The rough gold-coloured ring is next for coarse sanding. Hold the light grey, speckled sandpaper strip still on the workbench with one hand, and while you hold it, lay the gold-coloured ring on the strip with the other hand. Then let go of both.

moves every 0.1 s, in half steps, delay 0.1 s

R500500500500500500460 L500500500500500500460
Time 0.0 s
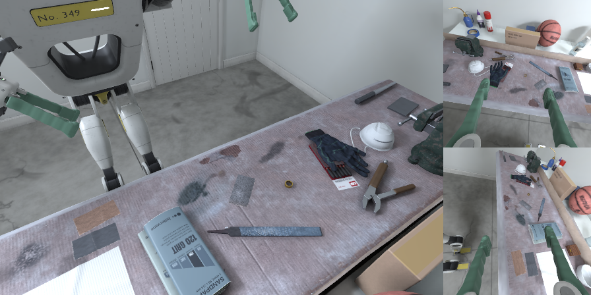C545 R417597367575565510544462419124e293569338 L536567438539569438415501448124e519521557

R516504498501502502460 L506514495498502501460
R540510498504506502460 L517534485495504504460
R568518495506510505460 L528556474494506505460
R587522494507512507460 L533570464494508505460
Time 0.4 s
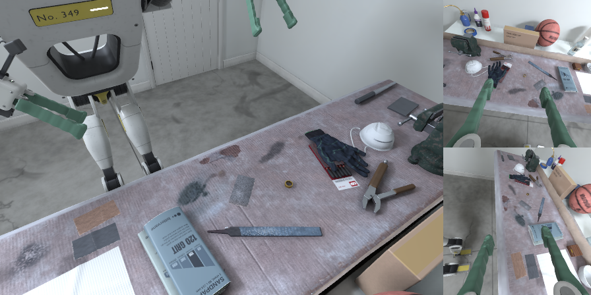C545 R421598366575566510543464417110e299570336 L538570436537568437414499449109e523527556

R596526492509512506460 L533576454495508506460
R596528492509512506460 L527576446497508507461
R581526493506512505460 L521564450499506506500e541594451
R558518495504510502460 L515546462e539604445
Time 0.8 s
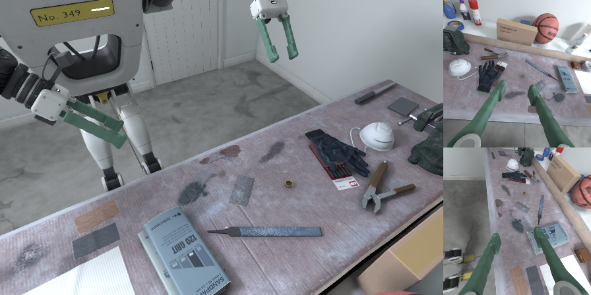C545 R443604365572569508537473411073e321572333 L545588425528568432411492455045e533547550

R543512498503506500460 L509532471500502503500e526588447
R538512497503504500464 L506526474e517558458
R536512496504506502500 L504528475502502503500e511534465
R548518495505508504500 L510534466504502505500e512528459
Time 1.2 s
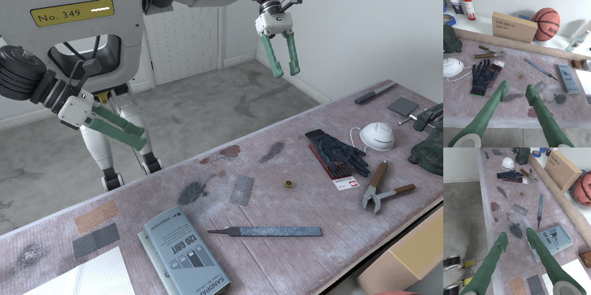C545 R453607364571570507533476409043e333574334 L547595419526568432410490457042e539565539

R573528494505508504500 L513552446505502506500e517536441
R591538493506510505500 L515566432507504507500e518538423
R597540491506512505500 L515566425510504507500e517526418
R596540492508512504500 L512566425512502506500e515514415
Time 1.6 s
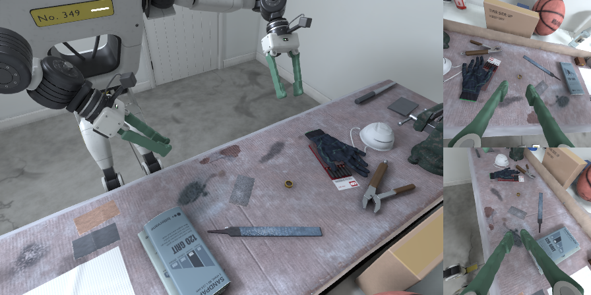C545 R470614363568573506528482406016e347575336 L550607406520573435410487459042e542573526

R590544494508514504500 L507566428512500506500e512504417
R590546494508514504500 L506566429515500507500e509496410
R590552494506512505500 L506566429516500505500e504496403
R587558494506512505500 L507572431518500504500e500494404
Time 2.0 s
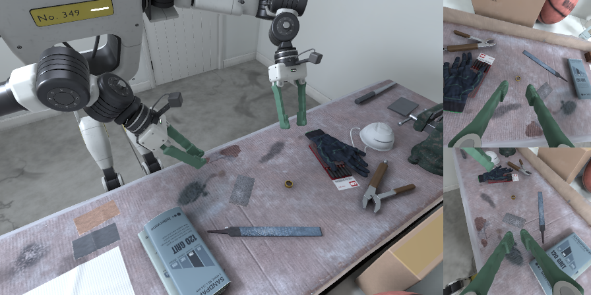C545 R490624361565575505520489403016e366577344 L552621390515581443410487458042e545574507

R583562495508512504500 L506576434520498503500e493498401
R575566495507512503500 L504576440520496503500e487496401
R570570494507512503500 L501578447520496500500e481498402
R559572497505512504500 L504578458519498499500
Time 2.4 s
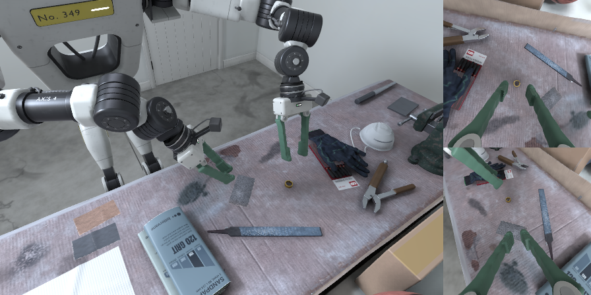C545 R507638360563578504512496401016e383578355 L553638376513589456411491456042e543573485

R546570499504510502500 L503572470518498497500
R532560499504508502500 L503560483515496497500
R517544500 L500546490510496497500
R509528499500504500500 L499530496506498498500
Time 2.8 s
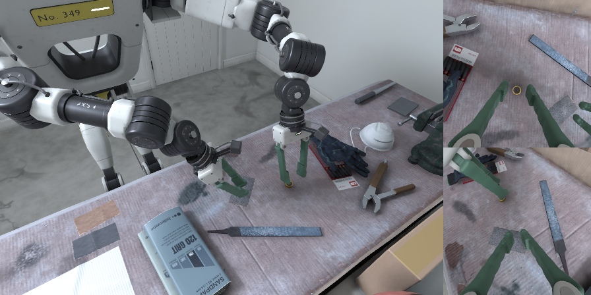C545 R516651360561579504506500400016e396581368 L554651371515593467411498454042e538575468

hold
L500502500
hold
hold
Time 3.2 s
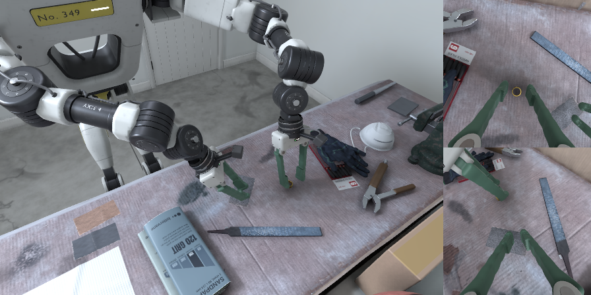C545 R517655360561579503505500400016e397582371 L553655370516594470412500453042e536576465

R500502500 L502502499
R499506498 L500506500
R499508498 L499508498
R499508498 L500510500
R500510500 L500512500
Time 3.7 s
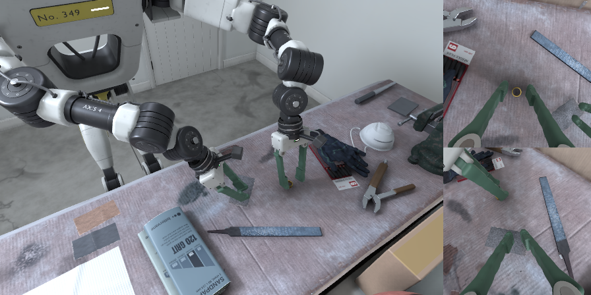C545 R517656359561579503505500400016e397582371 L553656370516594469412500453042e536577465

R500510500 L500512500
R500510500 L500510500
R500510500 L500510500
R500510500 L500512500
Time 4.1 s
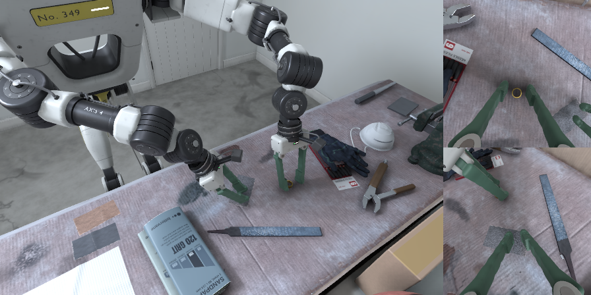C545 R517658359561579503505500400016e398583371 L553658370516594470412500453042e536578465

R500510500 L500512500
R500510500 L500512500
R500498500 L500500500
hold
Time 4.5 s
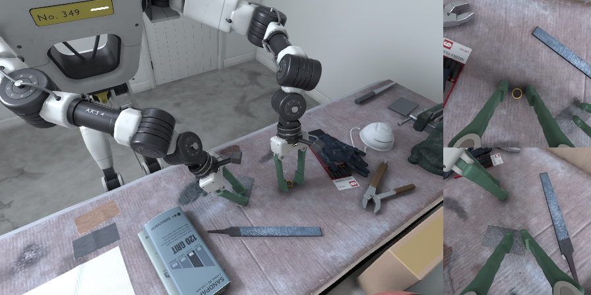C545 R516659359561579503505500400016e398584372 L553660370516594469412500453042e536579465

hold
hold
hold
hold
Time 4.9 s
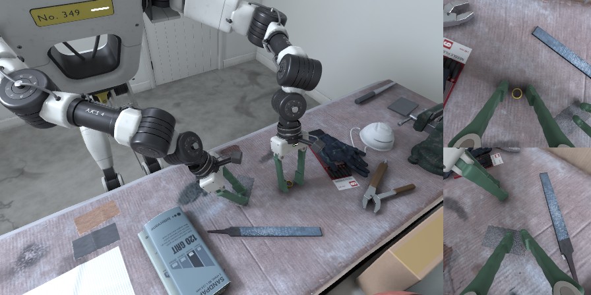C545 R516659359561579503505500400016e398584372 L553660370516594469412500453042e536579465

R501502502 L500502500
R501506502 L500504500
hold
hold
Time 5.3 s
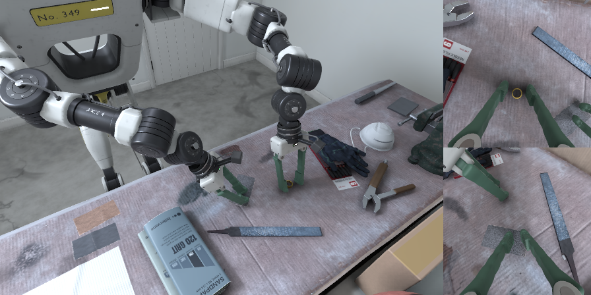C545 R517659359561579503505500400016e398584372 L553660370516594469412500453042e536579465

L500506500
L500506500502500499490
R500506500 L500506500502500499490
R499508498 L500506500500500500470
hold
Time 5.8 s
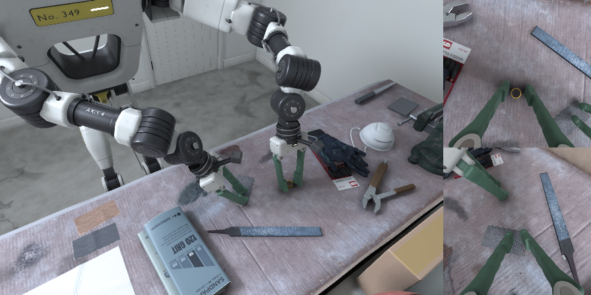C545 R517659359561579503505500400016e398584372 L553660370516594470412500453036e536579464

R500508500
hold
R500510500
L502504499
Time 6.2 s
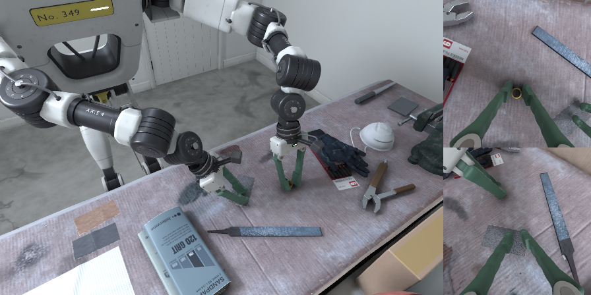C545 R517659359561579503505500400016e398584372 L553660370516594469412500453023e536579465

L502506499
R500508500
L502508499
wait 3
L494486499500504500500
L486470501502508499500
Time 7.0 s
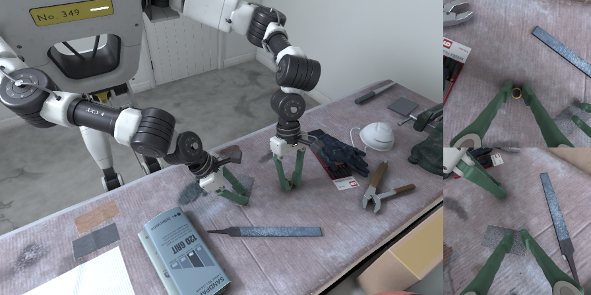C545 R517659359561579503505500400016e398584372 L553660370516594469412500453022e536579465

L467460502500518500500
L445464503501528502500e508476511
L436474504501534502500e510472510
L432484505501536502500e507482510
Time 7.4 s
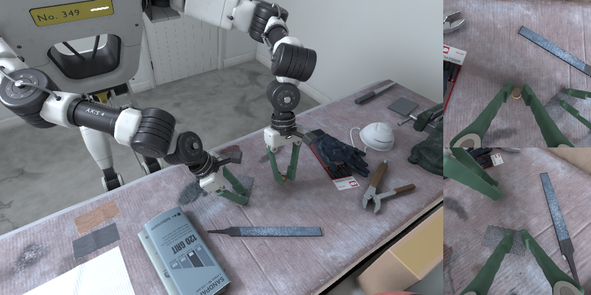C545 R517659359561579503505500400016e398584372 L546653370513594468406501465022e537576467

R499510498 L430498506501536502500
L432504505501534502500
R499508498 L435514505501532502500
L441520503501530502500
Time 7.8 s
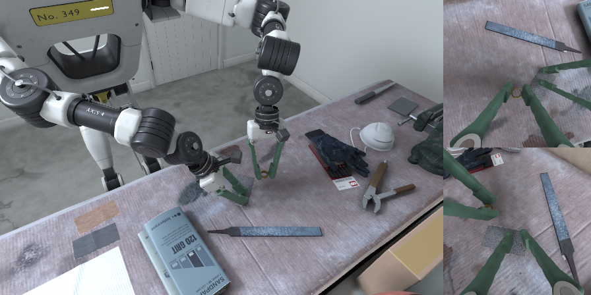C545 R517659359561579503505500400016e398584372 L532651372505594466401501488022e538574469

R500510500 L452530502501522502500
L467536502500512500500
L483532500498506501500
L494526499
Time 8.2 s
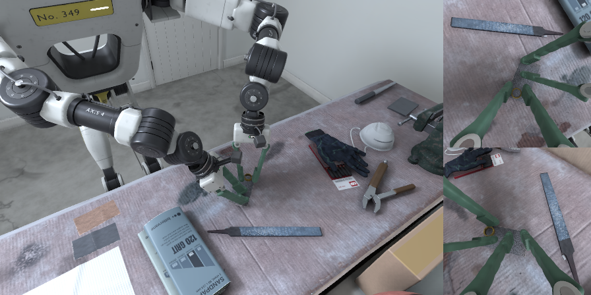C545 R517659359561579503505500400016e398584372 L520657373498594466400501508022e538577468

R500508500 L500516500
hold
hold
R500510500
L502504499502500499514
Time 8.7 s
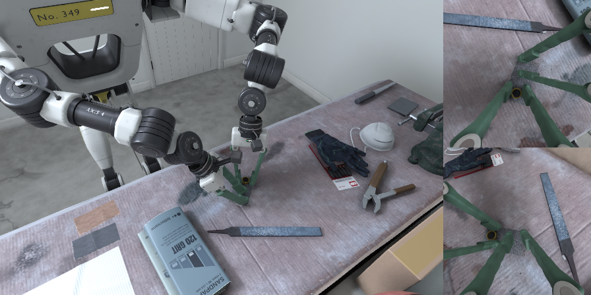C545 R517659359561579503505500400016e398584372 L519660373497594466400500509022e537579469

hold
hold
hold
hold
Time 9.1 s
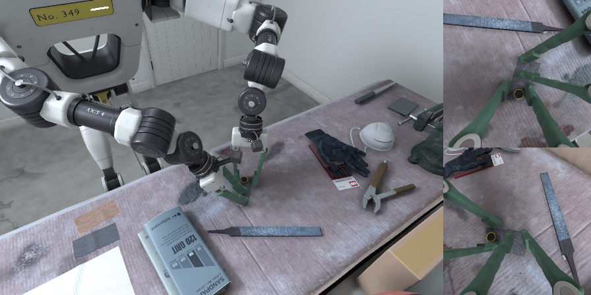C545 R517659359561579503505500400016e398584372 L519660373498594466400501509036e537579468

hold
L498494501
L498474504
R499498498 L501448509e511460509
R499480498 L505426521e518436521
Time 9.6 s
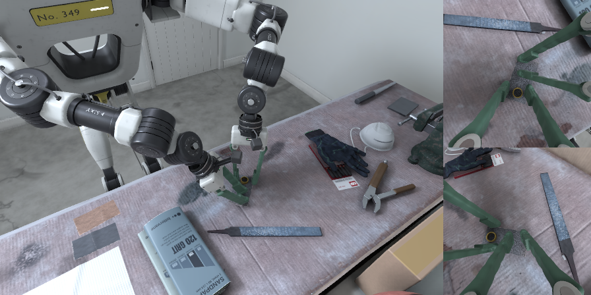C545 R517659359561579503505500400016e398584372 L519657373498594466400501509036e538578468

R492450496 L509416536e520422530
R481424494 L508416551e520416545
R467416489 L505430555e516432550
R458418486 L504450546e511448546
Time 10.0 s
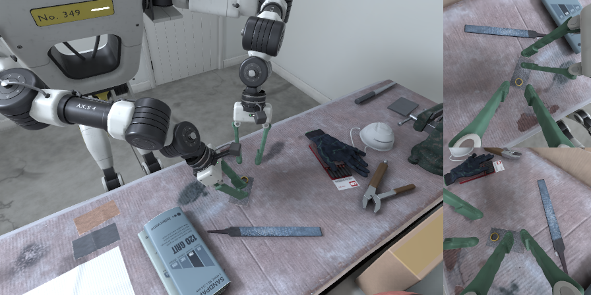C545 R515650359561579503505500400016e394581366 L520640380498594466400501509036e542562475

R457430484 L505472531501500502500e506466528
R461452487
R473470490 L501498502
R489488495
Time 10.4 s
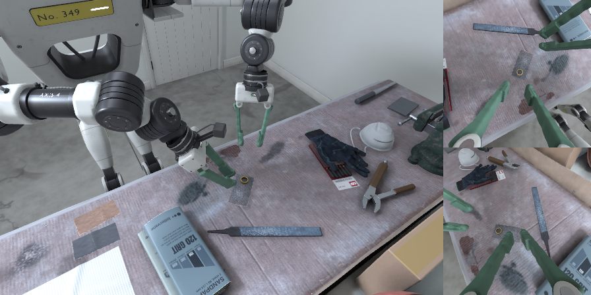C545 R506634356561579502504499400016e385576356 L521633388497594466400501509036e544554482

hold
hold
hold
hold
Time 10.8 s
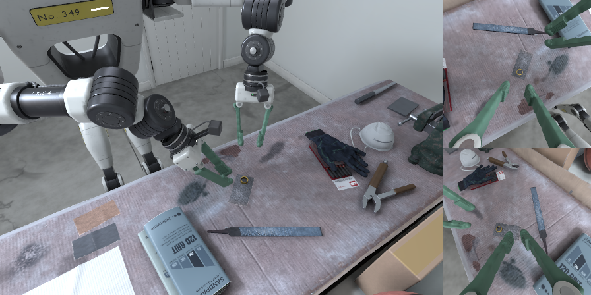C545 R504633355561579503505500400016e384575355 L521633388497594466400500509036e543554482

hold
hold
hold
hold
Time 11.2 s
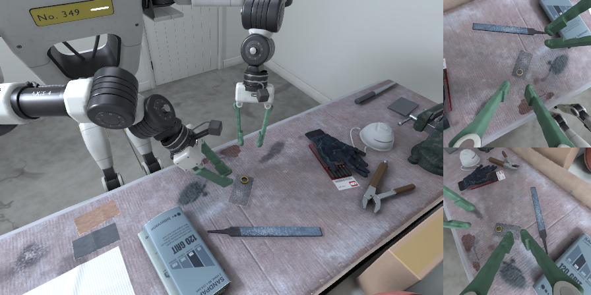C545 R504633355561579503505500400016e384575355 L521633387497594466400500509036e543554482

hold
hold
hold
hold
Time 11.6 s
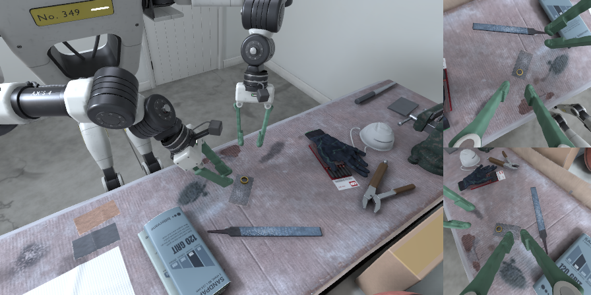C545 R504633355561579503505500400016e384575355 L521633387497594466400500509036e543554482

done
